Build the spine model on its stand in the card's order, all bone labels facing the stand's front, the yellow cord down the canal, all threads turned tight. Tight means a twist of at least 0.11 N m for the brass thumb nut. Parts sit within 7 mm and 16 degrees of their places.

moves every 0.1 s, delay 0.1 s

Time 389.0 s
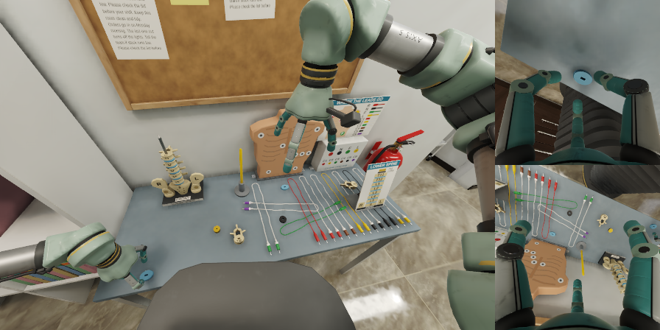C544 R526566333500600500400500498142t500418647i571541647m429541647e590529312 L403662288500600500527500596058t500537646i531482647m467481646e352572251

hold
hold
L500512499501499500500t500498500i497502500m503501500
L500525499t500492498i489506497m511506497
L500531499t500497499i496502499m504502499
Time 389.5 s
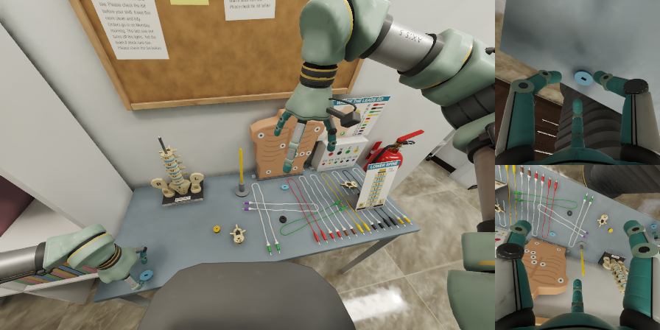C544 R526566333500600500400500498142t500418647i571541647m429541647e590529312 L402664288500600500527500596055t500536646i530482646m469482646e352572251

L501528499t500491498i489506497m511506497
L501517499t500503502i505497502m496498502
hold
hold
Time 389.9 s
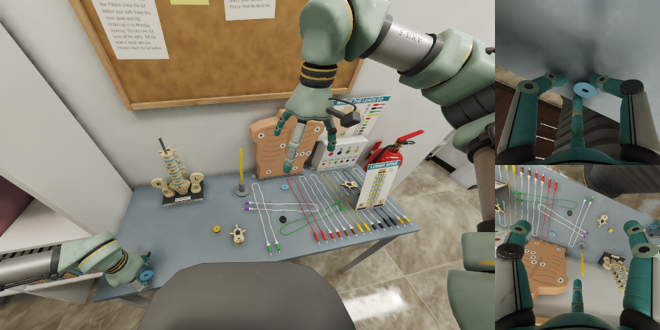C544 R526566333500600500400500498142t500418647i571541647m429541647e590529312 L402673288500600500527500596043t500531646i524486646m475485645e353577253

Lt500503500
Li503499500
L500500499i503499500m497498500
Lt500493500i497502500m504502500
Lt500490500
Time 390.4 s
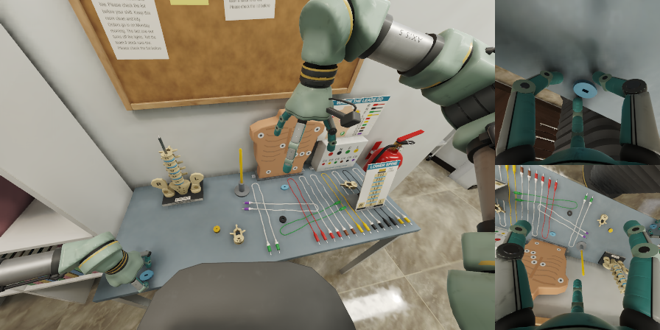C544 R526566333500600500400500498142t500418647i571541647m429541647e590529312 L402673288500600500527500596051t500535646i529483646m471484646e353577253

Lt500495500m504502500
Lt500495500i496502500m504502500
Li496502500m504502500
hold
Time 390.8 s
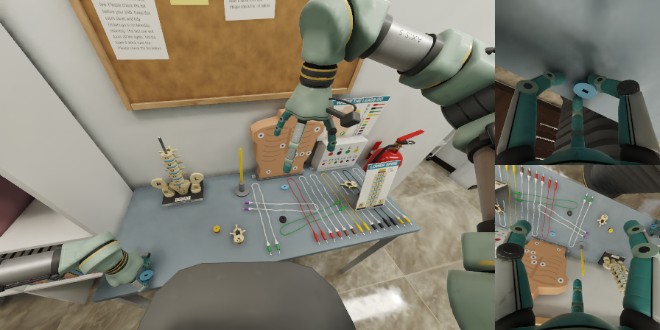C544 R526566333500600500400500498142t500418647i571541647m429541647e590529312 L402673288500600500527500596040t500526647i525485646m475486646e353577253

Lt500499500i500501500m500501500
Lt500491497i490506496m510506496
Lt500483493i481511490m520512490
Lt500481492i479512489m522514488
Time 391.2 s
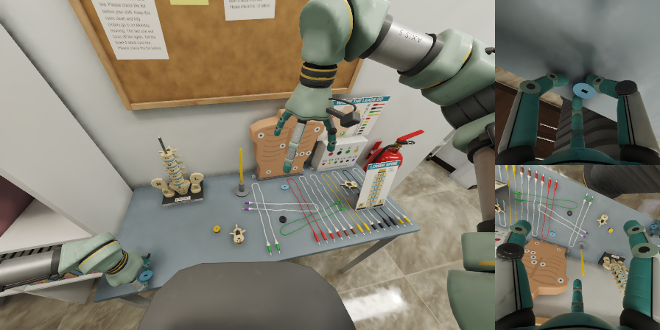C544 R526566333500600500400500498142t500418647i571541647m429541647e590529312 L402673288500600500527500596031t500524646i519489645m479486646e353577253

L501492499t500486493i489506494m516514491
L501480501500499500500t500489496i497502500m510513495
L503464511500496500500t500493498i501499502m505511497
L506450525500489500500t500495499i504497503m502509499e499484509
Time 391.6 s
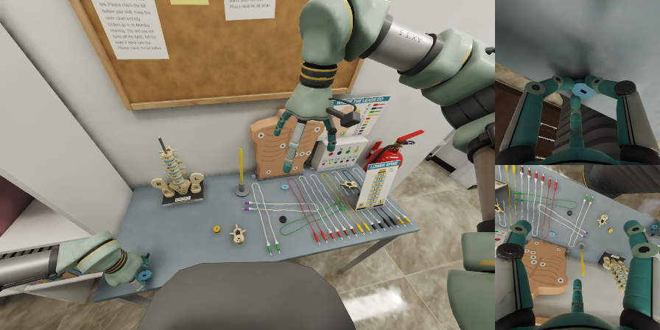C544 R526566333500600500400500498142t500418647i571541647m429541647e590529312 L402670288500600500526500597025t500522646i513492643m481485645e353576253

L508442539500480500500t500496499i504497502m501508499e502485519
L510438547500469500500t500497499i505497502m500506499
L510439549500460500500
L510441547500454500500m502504499
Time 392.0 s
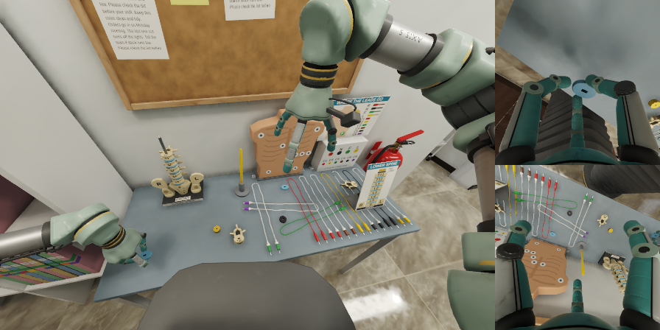C544 R526566333500600500400500498142t500418647i571541647m429541647e590529312 L404653300500600500504499600031t500524647i518489645m477487647e353571256

L509445543500451500500t500498499i502499500m503503499
L509450540500449500500i502499500m502502499
L508453537499449500500i502499500
L508456536499449500500
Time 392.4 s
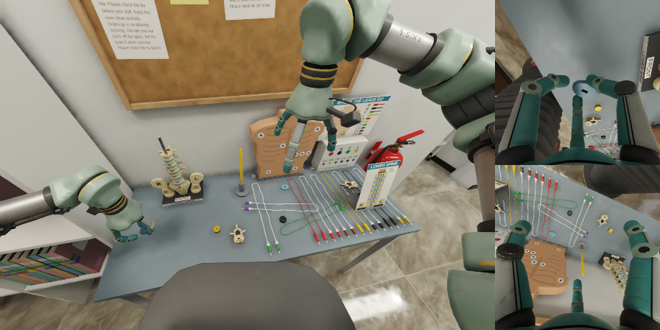C544 R526566333500600500400500498142t500418647i571541647m429541647e590529312 L407636314500600501452500588033t500524647i520488645m477487647e355569265

L508457534500449500500t500496499i499501500m505504498
L508459533500449500500t500495498i496502499m507505497
L507460533500449501500t500494498i495503498m508506497
L507460533500448500500
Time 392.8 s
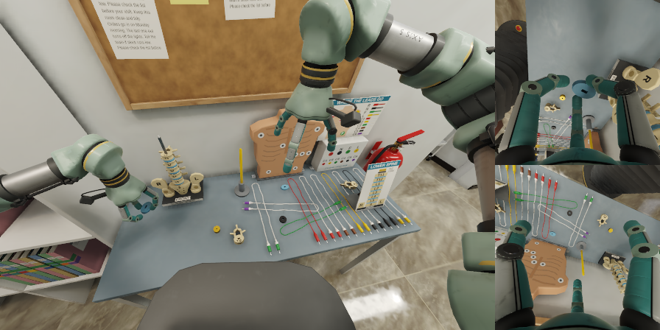C544 R526566333500600500400500498142t500418647i571541647m429541647e590529311 L409623325500600500413500549031t500523646i519489645m478486646e359567274

L507460533500448500500t500496499i499501500m505506498
L507460533500448500500i502499501m503505499
L508459534500449501500t500497499i503498501m502505499
L508458535500449501500i503498501m501504499
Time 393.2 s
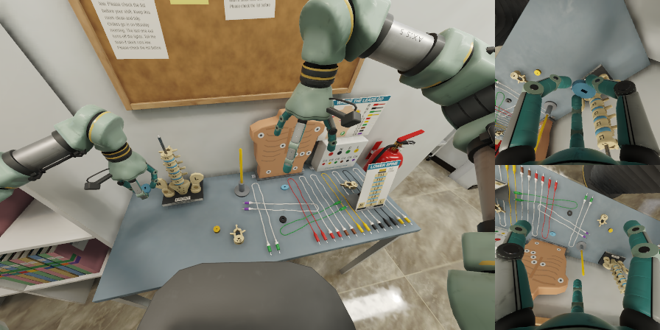C544 R526566333500600500400500498142t500418647i571541647m429541647e590529311 L411611336500600500400500494030t500523647i517490645m479486647e364565283

L508457537500449501500t500498499i503498501
Re499501501 L508456539500449500500m501503499e527472533
L509453542500449500500i502499501e530462532
L510449547500450500500t500497499i499500500m504504498e537456535
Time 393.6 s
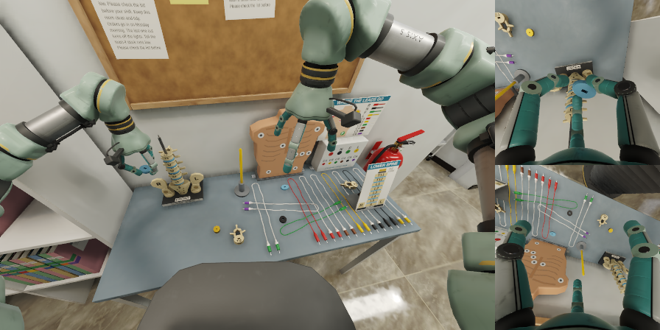C544 R526566333500600500400500498142t500418647i571541647m429541647e590529311 L413598348500600499418500442033t500524647i520488646m477486647e371559293

L511446552501454501500t500496499i497502499m506505498e544452535
L512445556501460501500t500495499e554452537
L511452554501470501500
L510463548501480501500t500496498i500501500m503505498
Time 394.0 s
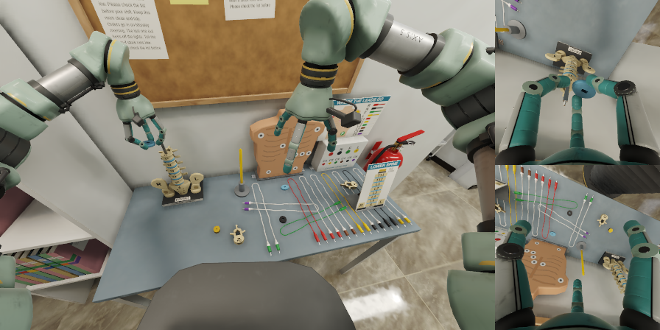C544 R526566332500600500400500498142t500418647i571541647m429541647e590529311 L416582365500600499456499410031t500524647i518489645m479486646e384545303

L507475535501489500500t500497499i502499501m502504499
L504486520t500498499m501504499
Li503498501
Lt500498499m501503499
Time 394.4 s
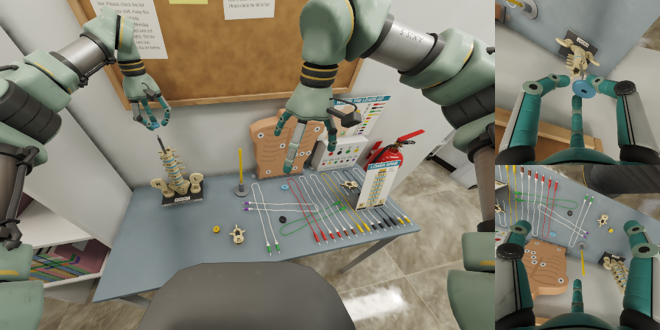C544 R526566332500600500400500498142t500418647i571541647m429541647e589529311 L418574376501600499468499405032t500524647i519489646m478486647e398535311

hold
hold
Lt500497499i499500499m504504498
Lt500496499i498501499m505504498
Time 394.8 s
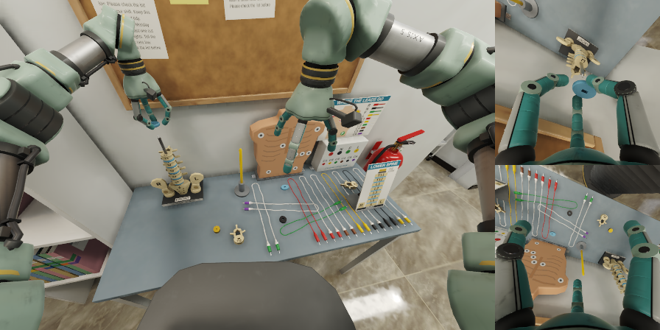C544 R526566332500600500400500498142t500418647i571541647m429541647e590529311 L418574377500600500468500405034t500524647i521488646m477486647e399535311

L501500498
L501500498
hold
hold
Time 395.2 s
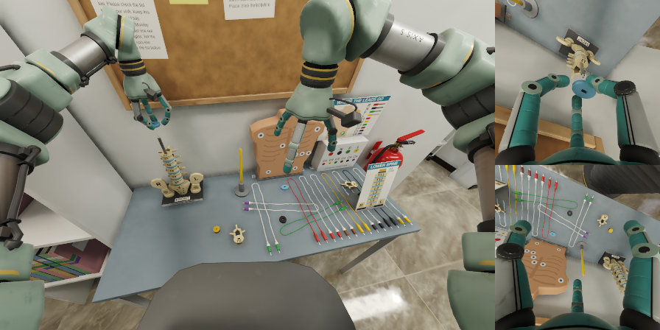C544 R526566332500600500400500498142t500418647i571541647m429541647e590529311 L418574377500600500468500405032t500523647i519489645m478486646e399535311

L501511497500500501500
L502522497
L502528497499500501500
L501526498t500497499m503505499
L500521498
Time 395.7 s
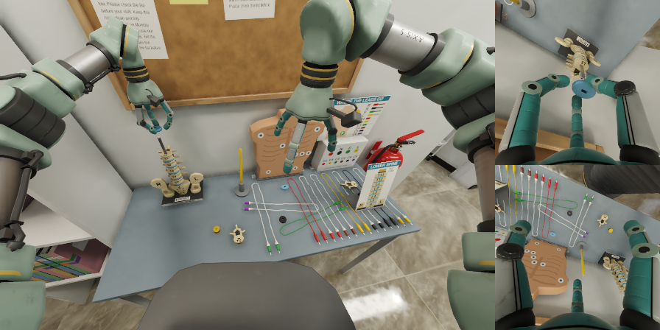C544 R526566332500600500400500498142t500418647i571541647m429541647e590529311 L419579376499600499468499405032t500523647i519489645m478486646e397539312

L500518498m502504499
L501520497i501500501
L501525498t500498499i501499501
L501537498m502503499
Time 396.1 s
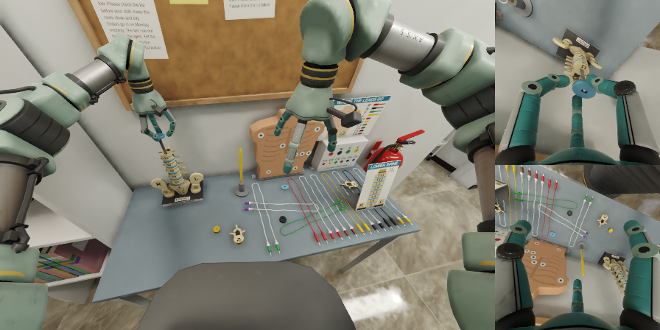C544 R526566332500600500400500498142t500418647i571541647m429541647e590529311 L419586376499600499468499405032t500523647i519489645m478486647e396544312

L500545498i501499500
L500544498
L500536498
L501521498t500497499i498501499m504504498
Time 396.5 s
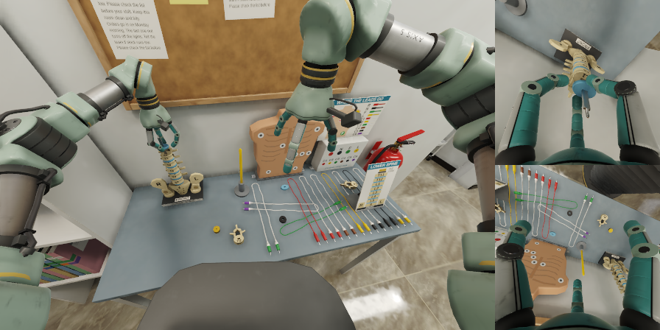C544 R526566332500600500400500498142t500418647i571541647m429541647e590529311 L418599376499600499468498405033t500524647i521488646m478486647e394552311

L501510498t500496499m504505498
hold
hold
hold
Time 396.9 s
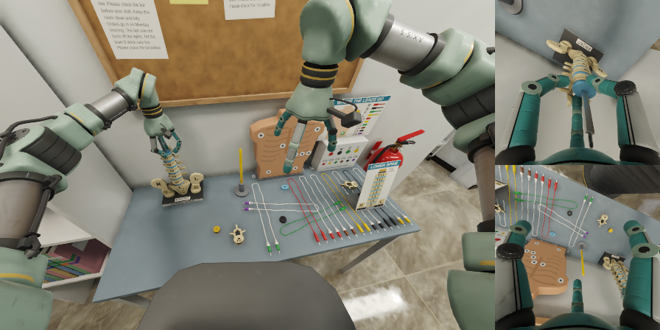C544 R526566332500600500400500498142t500418647i571541647m429541647e590529311 L419605376499600499468499405032t500524647i519489645m478486646e393556311

hold
Lt500498499m502502499
Lt500499500m500500501
Lt500502500i501499500m499499500
Lt500503500i503498500m497499500
Lt500504500i504498500m496499499
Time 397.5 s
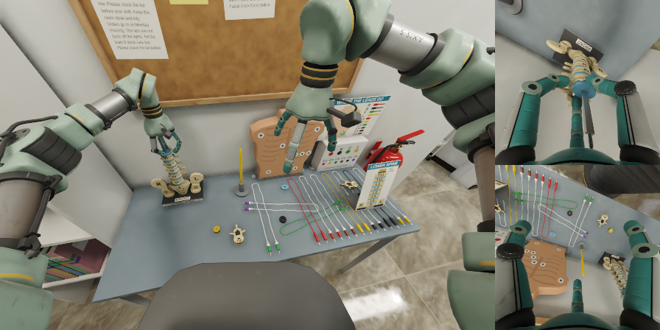C544 R526566332500600500400500498142t500418647i571541647m429541647e590529311 L419605376499600499468499405033t500524647i519489645m477485647e393556311

Lt500509500i508495501m493497500
Lt500511500i510495501m492496500
Li509495501
Li506497501
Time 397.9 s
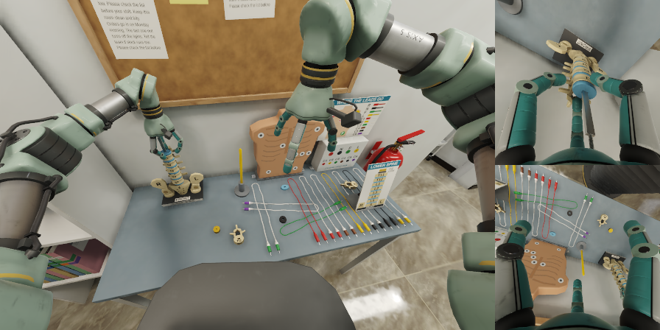C544 R526566332500600500400500498142t500418647i571541647m429541647e590529311 L419605376499600499468499405048t500533647i526485646m471483646e393556311

hold
hold
hold
L500491499
L500479498
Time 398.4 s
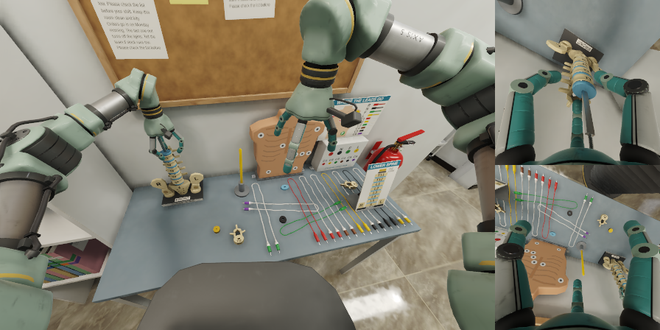C544 R526566332500600500400500498142t500418647i571541647m429541647e590529311 L419605376500600499468499405058t500537647i532482647m468481646e393556311

L512478495500504500500
L533491488500511500500
L551511480500522500500
L559528475500533500500
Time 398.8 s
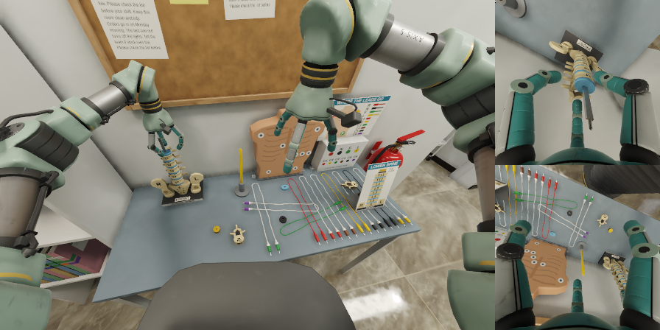C544 R526566332500600500400500498142t500418647i571541647m429541647e590529311 L421600375500600499465499406058t500537647i532482647m468481646e394553312

L557537472501542499500
L552540470500547499500
L546539469500550499500
L541538468500551499500
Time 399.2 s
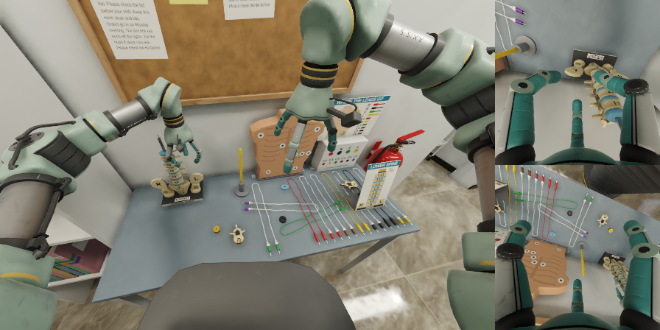C544 R526566332500600500400500498142t500418647i571541647m429541647e590529311 L439610368499600500431499428058t500537647i532482647m468481646e396560313

L539539467500551499500
L538540466500551499500
L540543463500550499500
L541546460500548499500
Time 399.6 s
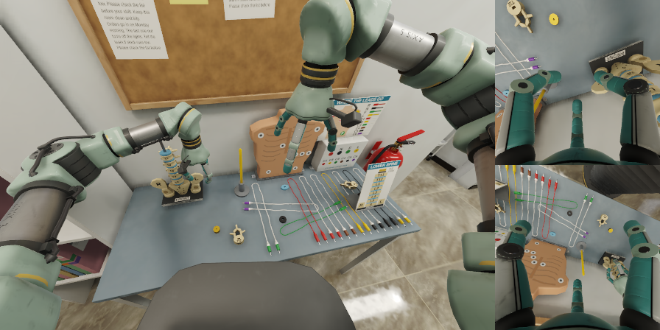C544 R526566332500600500400500498142t500418647i571541647m429541647e590529311 L452623358500600500403500475058t500537647i532482647m468481646e397567313

L543549457500541500500
L544550454500531500500
L544549451500520500500
L543547448
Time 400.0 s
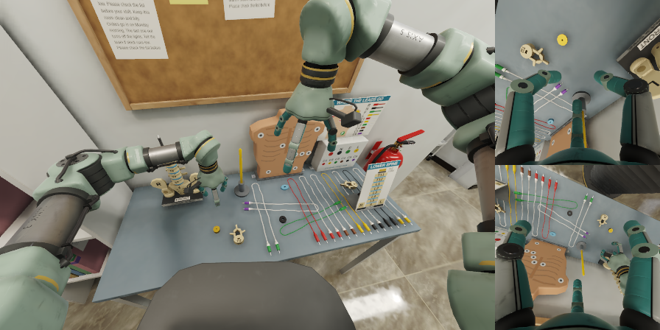C544 R526566332500600500400500498142t500418647i571541647m429541647e590529311 L465638345500600500403500522058t500537647i532482647m468481646e402575314

L542545446
L541542444
L537536447
L531528453
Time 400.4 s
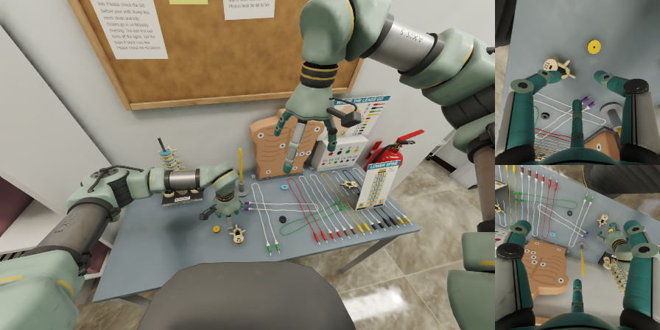C544 R526566332500600500400500498142t500418647i571541647m429541647e590529311 L478653329499600500405499531058t500537647i532482647m468481646e410587314

L522518465
L512509479
L505503490
hold
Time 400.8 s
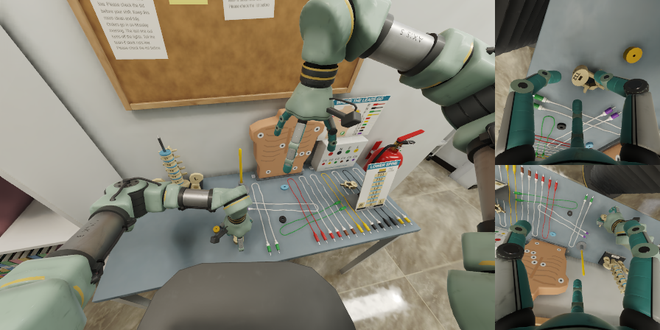C544 R526566333500600500400500498142t500418647i571541647m429541647e589529311 L487661317500600500405500531058t500537647i532482647m468481646e417595313

hold
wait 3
L499499499
L498498499
hold
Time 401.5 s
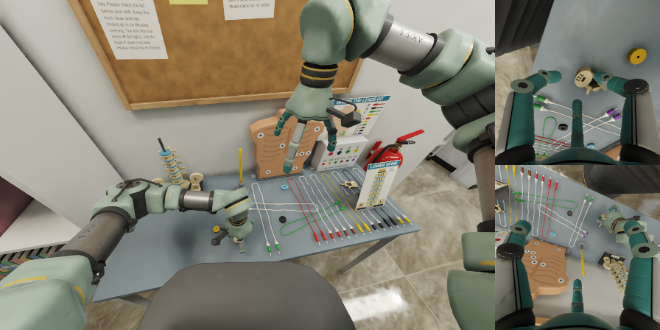C544 R526566333500600500400500498142t500418647i571541647m429541647e589529311 L487661316500600500405500531058t500537647i532482647m468481646e417596313

hold
hold
hold
L499512501
L499524502
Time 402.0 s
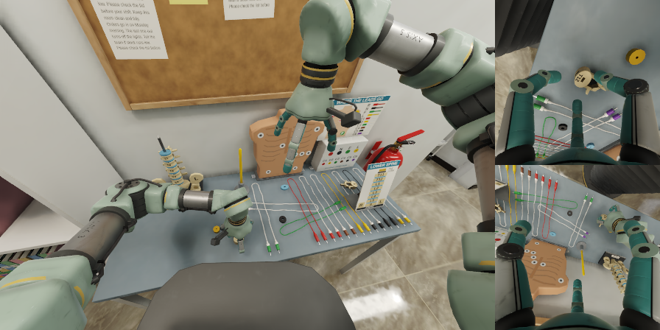C544 R526566333500600500400500498142t500418647i571541647m429541647e589529311 L487661316500600500405500531058t500537647i532482647m468481646e417596313

L499528501
L499523500
L500516497e501507497
L500512495e501503499
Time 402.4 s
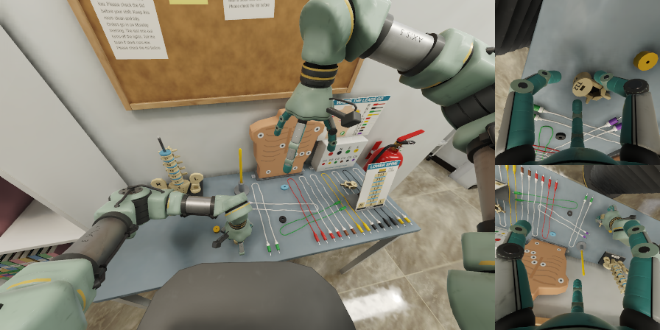C544 R526566333500600500400500498142t500418647i571541647m429541647e589529311 L487669317500600500405500531058t500537647i532482647m468481646e417600311

Le501500500
L500503497
hold
hold
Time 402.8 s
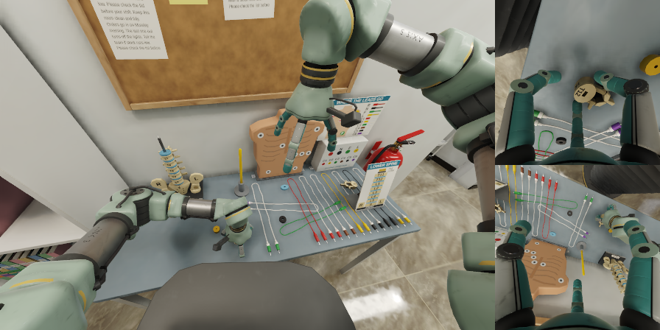C544 R526566333500600500400500498142t500418647i571541647m429541647e589529311 L487672316500600500405500531058t500537647i532482647m468481646e418601311

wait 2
Lt500491500i496502500m507504500
Lt500490500m509506500
Lt500495500i496502500m505503500
Li496502500m499500500
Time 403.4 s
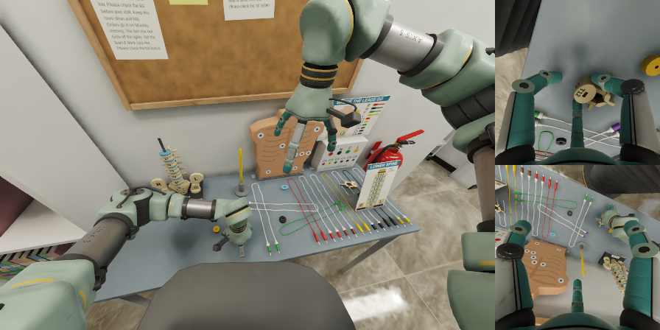C544 R526567333500600500400500498142t500418647i571541647m429541647e589529311 L487672316500600500405500531049t500531647i529483647m472483646e418601311

Li496502500
Li496503500m499500500
Lt500490497i490506496m513508496
Lt500480492i480512489m524514489
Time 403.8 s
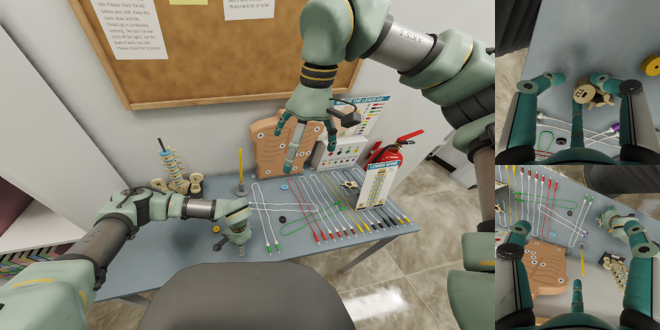C544 R526567333500600500400500498142t500418647i571541647m429541647e589529311 L487672316500600500405500531046t500531647i525485647m471483647e418601311

Lt500474488i473515483m531519482
Lt500477490i482510490m524520486
L499491499t500480492i491505497m518522489
L497478501t500482493i494503498m515522490
